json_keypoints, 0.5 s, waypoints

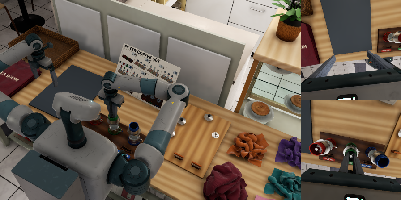R 443 116 154, 0 0 -100, 0 -100 0, 15. L 422 543 236, 0 0 -100, 0 -100 0, 128. Base. Camera -389 -498 1381, 62 29 -73, 46 -89 3
{"right": {"points": [443.4, 116.0, 274.4, 443.0, 133.3, 154.4, 443.0, 98.8, 154.4]}, "left": {"points": [422.7, 543.4, 355.6, 422.6, 469.2, 235.7, 422.3, 617.2, 235.5]}, "base": [0.0, 0.0, 0.000]}

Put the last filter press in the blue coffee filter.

{"right": {"points": [443.5, 116.2, 292.9, 443.1, 133.7, 173.0, 443.1, 99.1, 172.9]}, "left": {"points": [422.8, 543.4, 355.5, 422.7, 469.2, 235.6, 422.4, 617.2, 235.4]}, "base": [-0.1, 0.1, 0.000]}
